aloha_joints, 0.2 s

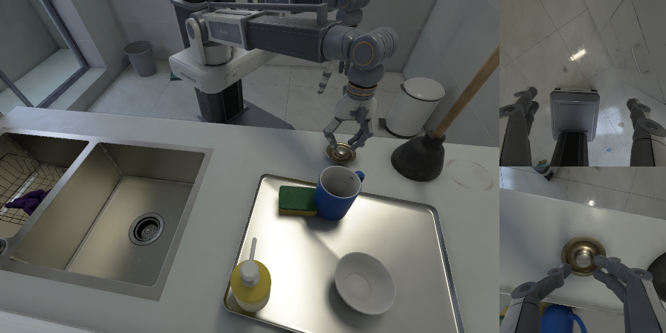R joints 11 102 257 -2 -99 -57, 715 -305 202, 6 -5 -100, 70 71 0, 31, tips 0 -25 146, 12 24 146, -12 23 146. L joints -25 105 137 0 -105 115, 537 -60 205, 0 0 -100, 0 -100 0, 126, tips 0 75 145, 12 -74 147, -12 -74 147. Torso joints 398. Camera 852 -793 679, -45 44 -78, 73 68 -4
[-0.442, 1.837, 0.137, 0.000, -1.838, 2.013, 1.00, 0.000, 0.075, 0.145, 0.012, -0.074, 0.147, -0.012, -0.074, 0.147, 0.187, 1.785, 0.257, -0.038, -1.720, -0.989, 0.24, 0.000, -0.025, 0.146, 0.012, 0.024, 0.146, -0.012, 0.023, 0.146, 0.398]

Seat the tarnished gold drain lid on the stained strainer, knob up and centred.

[-0.442, 1.837, 0.137, 0.000, -1.838, 2.013, 1.00, 0.000, 0.075, 0.145, 0.012, -0.074, 0.147, -0.012, -0.074, 0.147, 0.188, 1.756, 0.253, -0.038, -1.691, -0.989, 0.24, 0.000, -0.024, 0.145, 0.012, 0.024, 0.146, -0.012, 0.023, 0.146, 0.398]
